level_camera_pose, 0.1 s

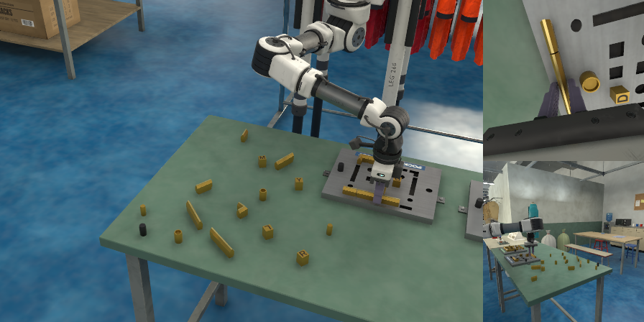R 366 893 1121, 0 100 0, 37 0 93, 18. Base. Camera 927, 1 57 82, 100 -1 0
R591723530500600500537500593018 B500500500

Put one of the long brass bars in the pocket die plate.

R590718530500600500538500592032
